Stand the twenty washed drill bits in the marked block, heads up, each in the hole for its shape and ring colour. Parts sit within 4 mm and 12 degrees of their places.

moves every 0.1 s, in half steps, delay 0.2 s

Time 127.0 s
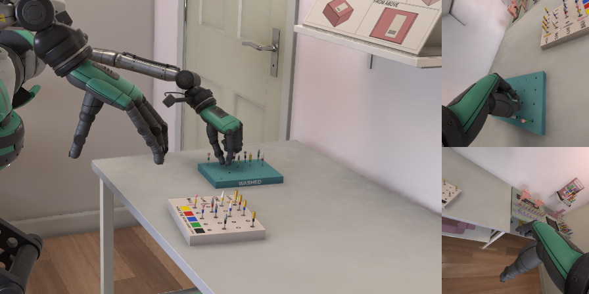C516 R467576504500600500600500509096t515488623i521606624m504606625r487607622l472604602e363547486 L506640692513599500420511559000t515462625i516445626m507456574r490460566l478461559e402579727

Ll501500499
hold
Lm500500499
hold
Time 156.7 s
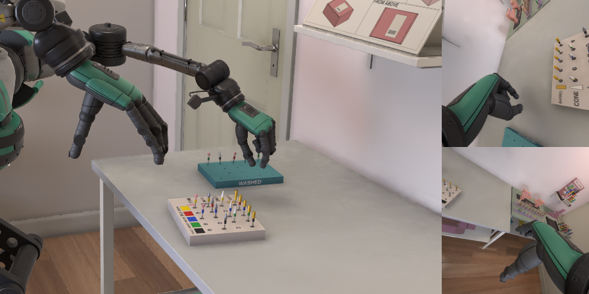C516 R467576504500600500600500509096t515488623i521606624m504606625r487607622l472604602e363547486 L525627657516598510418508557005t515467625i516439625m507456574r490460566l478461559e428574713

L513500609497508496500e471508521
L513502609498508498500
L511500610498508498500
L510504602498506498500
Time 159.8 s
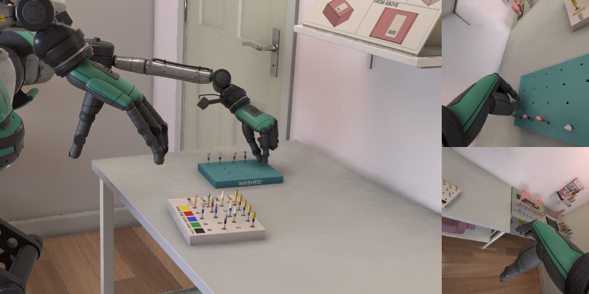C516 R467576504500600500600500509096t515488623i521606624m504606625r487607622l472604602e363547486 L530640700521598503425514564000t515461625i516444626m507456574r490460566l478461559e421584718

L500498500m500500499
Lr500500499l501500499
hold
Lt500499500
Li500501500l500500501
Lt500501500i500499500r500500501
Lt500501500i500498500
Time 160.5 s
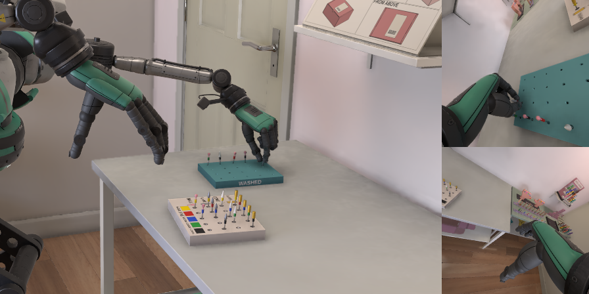C516 R467576504500600500600500509096t515488623i521606624m504606625r487607622l472604602e363547486 L530640700521598503425514564000t515461624i516444625m507456573r490460564l479461558e421584718

Lt500502500i500497500
Lt500503500i499497500
Lt500505500i499497500m500500501
hold
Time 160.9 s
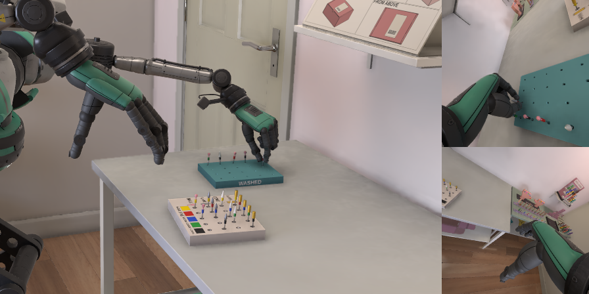C516 R467576504500600500600500509096t515488623i521606624m504606625r487607622l472604602e363547486 L530640700521598503425515564000t515463625i516442625m507456573r490460565l478461559e421584718

Li500498500
Lr500500501
Lm500500501
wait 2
L504496501495502509500
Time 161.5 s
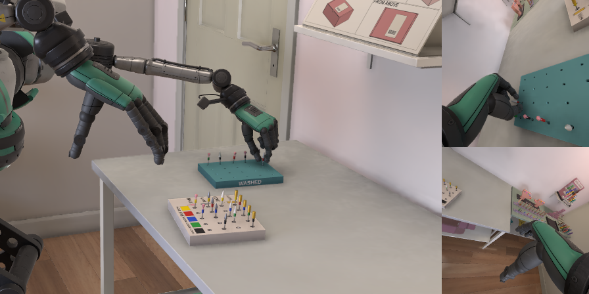C516 R467576504500600500600500509096t515488623i521606624m504606625r487607622l472604602e363547486 L530640700521598503425514564004t515467624i516439625m507456574r490460566l478461559e421584718

L507494505493502516500
L506498501494502511500
L502504500
hold
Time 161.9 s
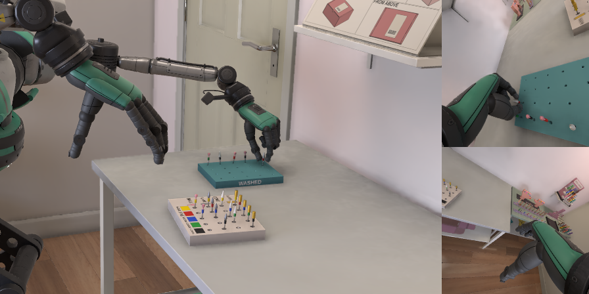C516 R467576504500600500600500509096t515488623i521606624m504606625r487607622l472604602e363547486 L530639701514599499424512564004t515467624i516439625m507456574r490460566l478461559e425584716

L498500500
hold
hold
Lt500497500i500502500
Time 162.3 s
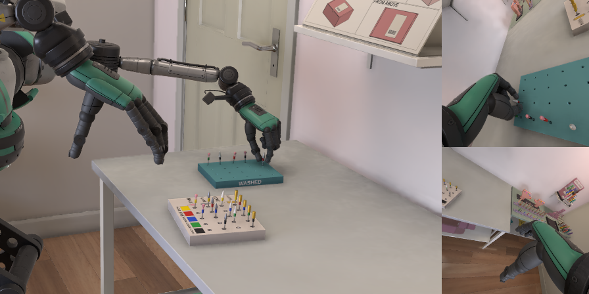C516 R467576504500600500600500509096t515488623i521606624m504606625r487607622l472604602e363547486 L530640701514599499424511565004t515467624i516439625m507456574r490460566l478461559e425584716

Lt500494500i500504500
Li500504500
Lt500495500i500505500
Lt500495500i501505500
Lt500499500i500503500
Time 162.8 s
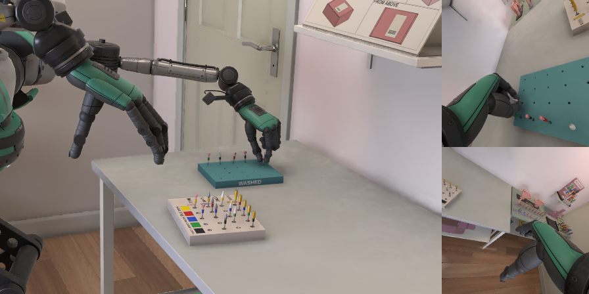C516 R467576504500600500600500509096t515488623i521606624m504606625r487607622l472604602e363547486 L530640701514599499424511565000t515462625i516443626m507456574r490460566l478461559e425584716

Lt500499499i500501499m500500499r500500499
hold
Lm500500498l501500499
Lr500500499
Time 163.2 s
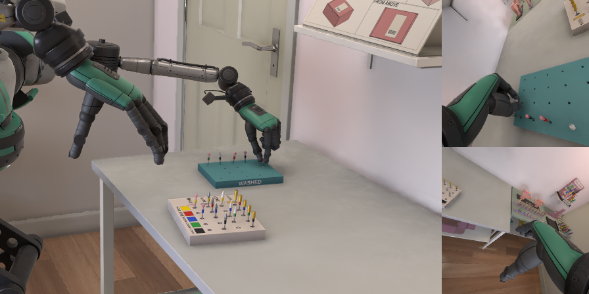C516 R467576504500600500600500509096t515488623i521606624m504606625r487607622l472604602e363547486 L530640701514599499424511565000t515462625i516444625m507456574r490460565l478461559e425584716

hold
L500498498502500500500
L499494496507500495500t501498500
L497490494512500490500
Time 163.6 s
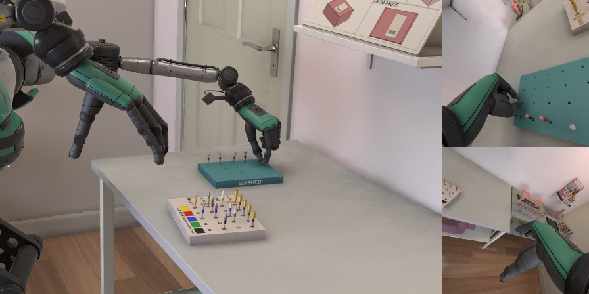C516 R467576504500600500600500509096t515488623i521606624m504606625r487607622l472604602e363547486 L530640701514599499424511565000t515462624i516444625m507456573r490460565l479461558e425584716

L495478497511500492500
L495462497
L495442483500498500500
L489432461500496500500
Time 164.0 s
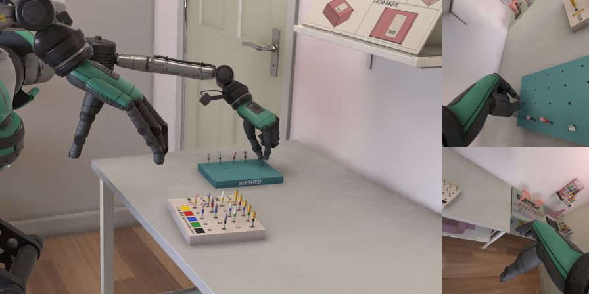C516 R467576504500600500600500509096t515488623i521606624m504606625r487607622l472604602e363547486 L530636700519598506425511565000t515461625i516444625m507456573r490460565l479461558e422582718

L480444430500494500500e484468511
L472468408500494500500
L469488392500494502500
L468496390500492502500
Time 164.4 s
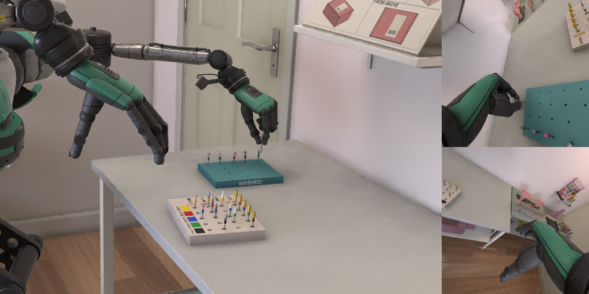C516 R467576504500600500600500509096t515488623i521606624m504606625r487607622l472604602e363547486 L526625687519598506423511562000t515461625i516444625m507456573r490460565l479461558e419576720

L468500388500490500500
L468500388500490500500t500499499e520486486
L468500388500490500500e527484481
L468498388500490500500e532484476
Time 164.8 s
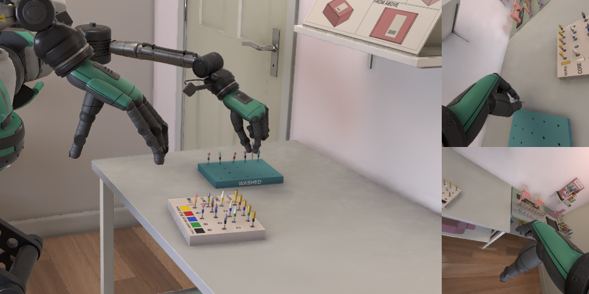C516 R467576504500600500600500509096t515488623i521606624m504606625r487607622l472604602e363547486 L520625664518598508419510558000t515461625i516444625m507456573r490460565l479461558e421574719

L468500388500490500500
L468498388500490500500
L468502388500490502500
L469508392500490502500
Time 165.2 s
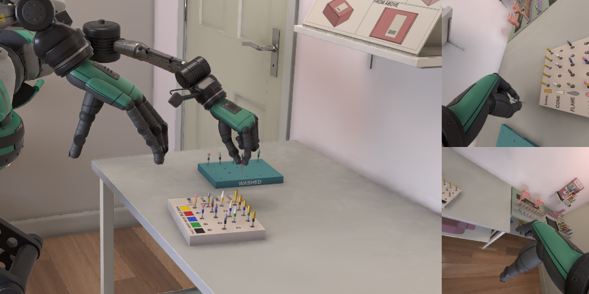C516 R467576504500600500600500509096t515488623i521606624m504606625r487607622l472604602e363547486 L513624641518598510415510552000t515461624i516444625m507456573r490460565l479461558e429572713

L473524405e548502449
L479540425500496500500e539510455
L486544456500496500500e524516473
L493538483e512516486
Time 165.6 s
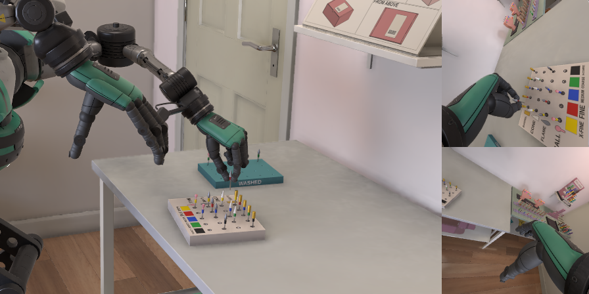C516 R467576504500600500600500509096t515488623i521606624m504606625r487607622l472604602e363547486 L508629621516598512412509547000t515461624i516444625m507456573r490460565l479461558e439572702

L498522498
hold
L500500500
hold
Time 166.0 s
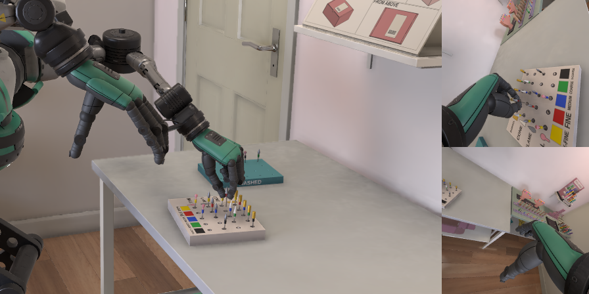C516 R467576504500600500600500509096t515488623i521606624m504606625r487607622l472604602e362547486 L507634619516598512412509546000t515461624i516444625m507456573r490460565l479461558e440575700

hold
hold
L500506500
L500512500502500502500
L498516500
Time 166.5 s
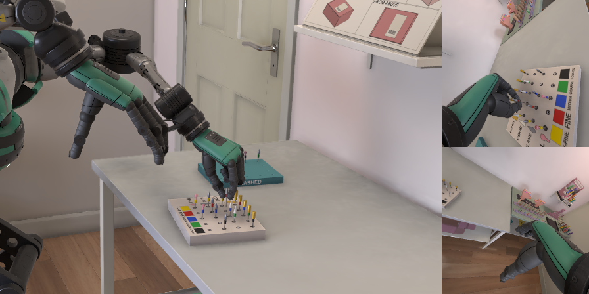C516 R467576504500600500600500509096t515488623i521606624m504606625r487607622l472604602e363547486 L507635619516598512412509547000t515461624i516444625m507456573r490460565l479461558e440575700

L500514500
L500514500
L500514500
L498510500
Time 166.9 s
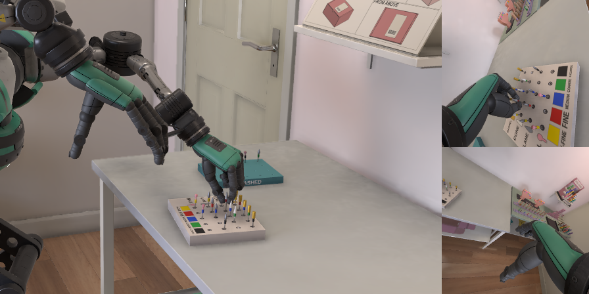C516 R467576504500600500600500509096t515488623i521606624m504606625r487607622l472604602e363547486 L507638619515598513412508547000t515461624i516444625m507456573r490460565l479461558e441576700

hold
L500500500
hold
Lt500499500
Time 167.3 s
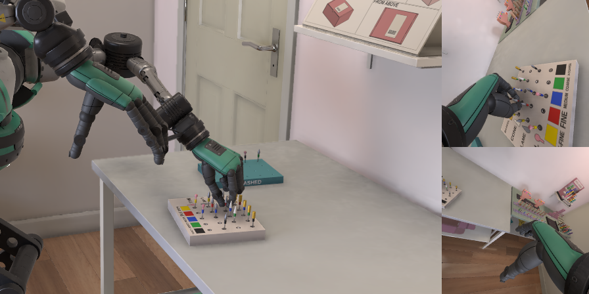C516 R467576504500600500600500509096t515488623i521606624m504606625r487607622l472604602e363547486 L507639619515598513412508547000t515461624i516444625m507456573r490460565l479461558e441577700

Li500501500
Lt500501500i500499500
Li500498500
Lt500502500i500497500
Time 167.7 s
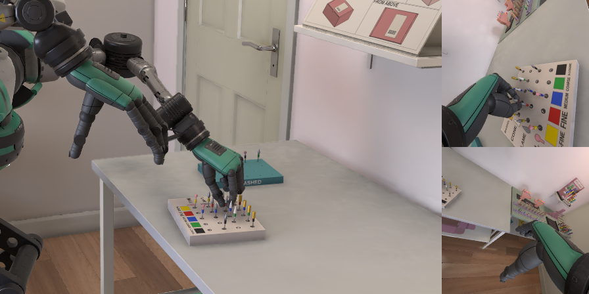C516 R467576504500600500600500509096t515488623i521606624m504606625r487607622l472604602e363547486 L507639619515598513412508547000t515462624i516444625m507456572r490460565l479461558e441577700

Lt500503500i499497500
Lt500504500i499497500m500500501r500500501l500500501
Lt500504500
hold
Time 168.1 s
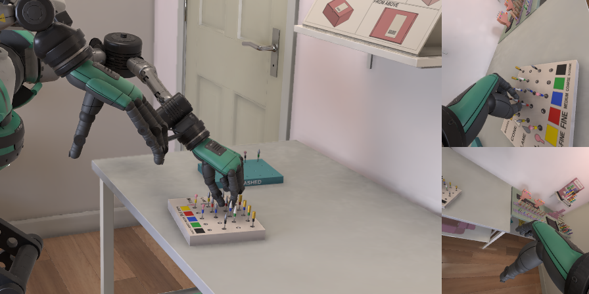C516 R467576504500600500600500509096t515488623i521606624m504606625r487607622l472604602e363547486 L507639619515598513412508547001t515465624i516441625m507456573r490460565l479461558e441577700

Li500499500m500500501
L500496500
L500482500
L499464504
L496448523500506500500
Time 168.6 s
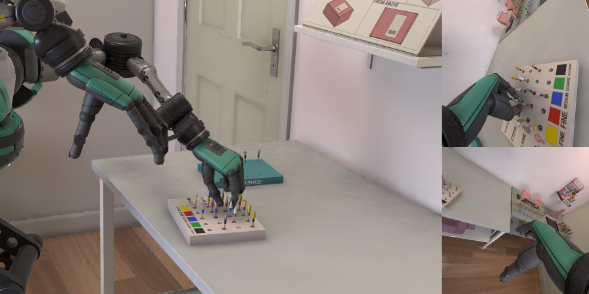C516 R467576504500600500600500509096t515488623i521606624m504606625r487607622l472604602e363547486 L507639619515598513412508547004t515467624i516439625m507456574r490460566l479461559e441576700

L492442548498514500500e460470548
L490460579498524500500e435480570
L487482602496530499500e420496577
L485496608496536499500e412506574
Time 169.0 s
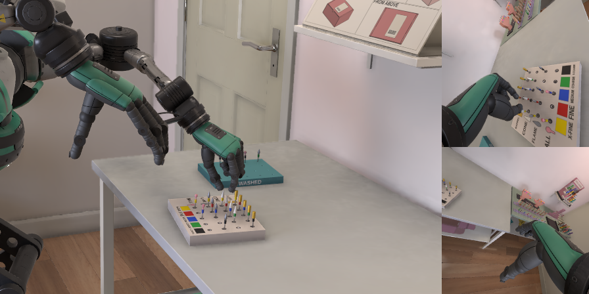C516 R467576504500600500600500509096t515488623i521606624m504606625r487607622l472604602e362547486 L506628625516598511415508552005t515467624i516439625m507456574r490460566l479461559e433572708

L486500606496538501500
L489498599496538501500
L488500595496538501500
L488500593496538501500
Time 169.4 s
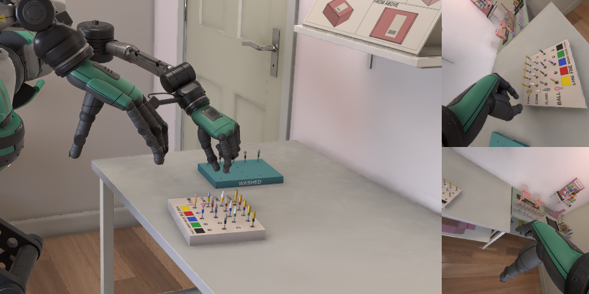C516 R467576504500600500600500509096t515488623i521606624m504606625r487607622l472604602e363547486 L503628647519598503431511572005t515467624i516439625m507456574r490460566l479461559e416574722

L488500595496538501500
L486500596496538499500
L487500598496538499500
L487502602496538501500e490502504
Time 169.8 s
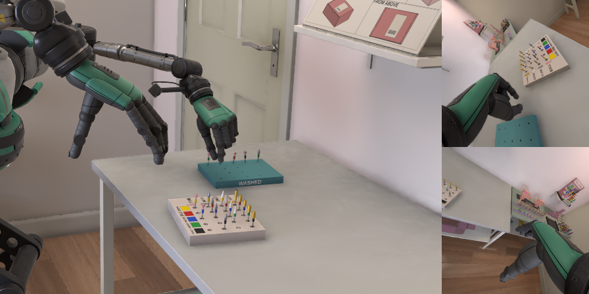C516 R467576504500600500600500509096t515488623i521606624m504606625r487607622l472604602e363547486 L500628666518598495452513587005t515467624i516439625m507456574r490460566l479461559e406577726

L486502604498538500500
L487504600498532500500
L489510587498526500500
L492518558500516500500
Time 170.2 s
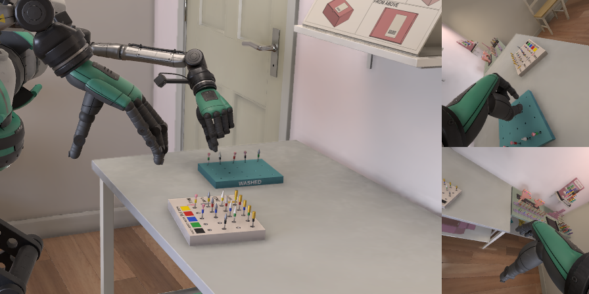C516 R467576504500600500600500509096t515488623i521606624m504606625r487607622l472604602e363548486 L497628687517598487476516596005t515467624i516439625m507456574r490460566l479461559e405578726

L497522531500510500500
L500514510
L500506502
hold
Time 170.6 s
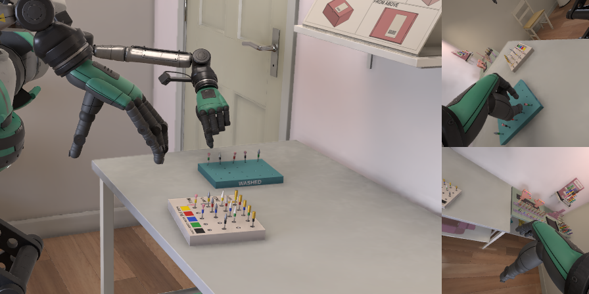C516 R467576504500600500600500509096t515488623i521606624m504606625r487607622l472604602e363548486 L496631698516597484487518597005t515467624i516439625m507456574r490460566l479461559e407580726

hold
hold
L497524496500500502500
L495546495498500502500
L495544495
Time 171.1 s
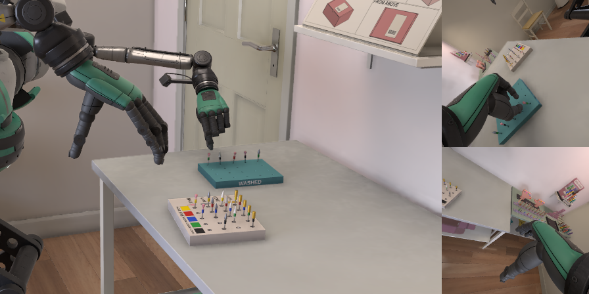C516 R467576504500600500600500509096t515488623i521606624m504606625r487607622l472604602e363548486 L496632698516598484487518598005t515467624i516439625m507456574r490460566l479461559e408580726

L497526496
L498510498
hold
hold
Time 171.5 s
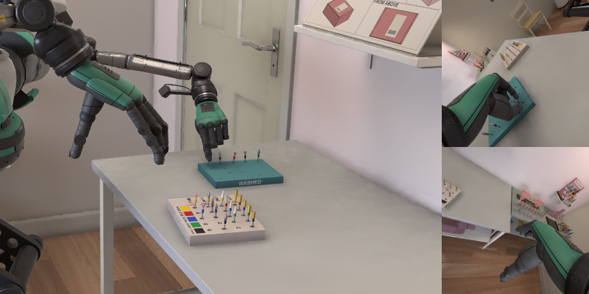C516 R467576504500600500600500509096t515488623i521606624m504606625r487607622l472604602e363548486 L495640697514598484487518597005t515467624i516439625m507456574r490460566l479461559e408582725

hold
L500500500t500495500i500504500
hold
Li500504500
Lt500496500i500505500
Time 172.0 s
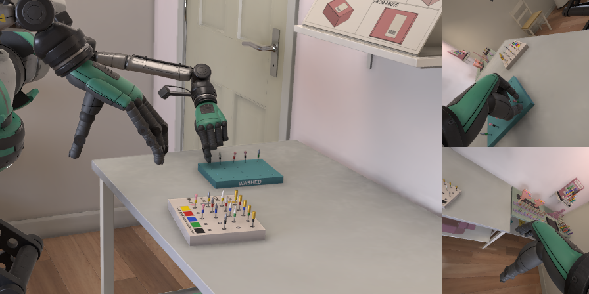C516 R467576504500600500600500509096t515488623i521606624m504606625r487607622l472604602e363548486 L495640697515598484487518597000t515464624i516442625m507456574r490460566l479461559e408582725

Lt500496500
Lt500496500i501505500
Lt500500499i500501499
Lt500500499m500501499r500500499
